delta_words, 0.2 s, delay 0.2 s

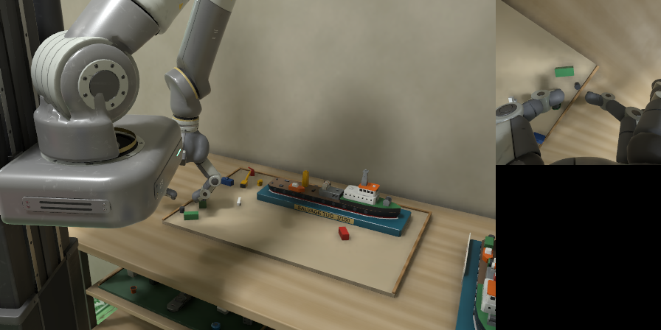R -152 520 1035, -9 100 0, -100 -9 0, 34, tips 0 -36 160, 30 125 157, 0 22 160, -30 125 157. Base. Camera 567, 0 39 92, 100 -1 0

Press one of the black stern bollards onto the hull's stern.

R down 2 tipaway 0 close 12t500509498i500500500m500497499r500500500 B500500500
